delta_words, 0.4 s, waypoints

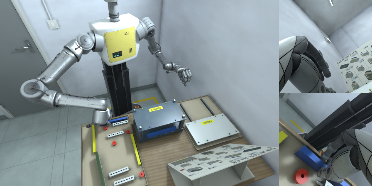R -232 839 568, 20 98 6, -26 -1 97, 8, tips 16 36 136, 25 61 136, 7 61 136, -11 43 71. L 335 711 814, 25 42 -87, -11 91 41, 19, tips 12 -8 134, 22 -42 118, 6 -43 116, -11 -41 115. Base. Camera 871, -2 71 71, 100 2 0

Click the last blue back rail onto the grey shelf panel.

R down 1 close 8t508538484i498488495m499487494r500500500 L right 0 close 19t506473487i498495513m501500472r500504471 B500500500
